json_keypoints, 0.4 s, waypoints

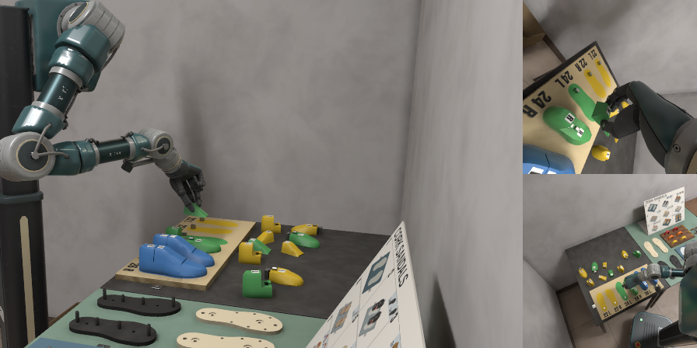R 306 -181 126, 30 -31 -90, 72 70 0, 23, tips 15 27 124, 24 67 125, 6 65 125, -10 43 56, -22 42 51. Base. Camera -371 -1365 511, 59 78 -21, 80 -60 4
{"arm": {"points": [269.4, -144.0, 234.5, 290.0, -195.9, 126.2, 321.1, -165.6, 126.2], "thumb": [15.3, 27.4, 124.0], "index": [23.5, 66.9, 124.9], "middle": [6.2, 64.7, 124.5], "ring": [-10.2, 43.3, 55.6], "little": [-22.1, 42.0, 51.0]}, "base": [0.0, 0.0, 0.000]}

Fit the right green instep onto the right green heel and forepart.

{"arm": {"points": [269.6, -143.8, 234.6, 295.4, -190.6, 126.2, 315.9, -170.7, 126.3], "thumb": [17.1, 45.3, 118.8], "index": [22.3, 56.8, 122.1], "middle": [5.4, 57.0, 121.1], "ring": [-10.3, 43.6, 55.4], "little": [-21.7, 42.0, 51.0]}, "base": [-13.9, -0.1, -0.085]}
